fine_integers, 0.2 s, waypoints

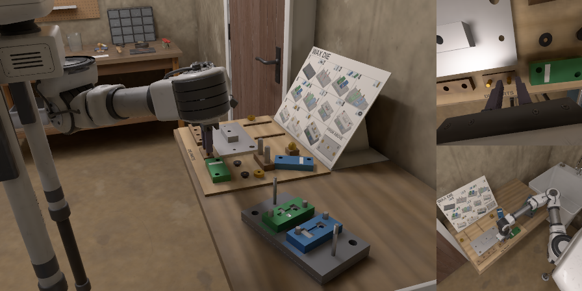R 580 78 47, 0 0 -100, -1 -100 0, 26. Base. Camera 305 -868 519, 28 86 -43, 94 -33 -5
57978,7763,4690,31410,-225,3,2582,0,0,0

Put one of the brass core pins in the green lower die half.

57976,7762,3690,31418,-209,27,2582,-21,-11,0
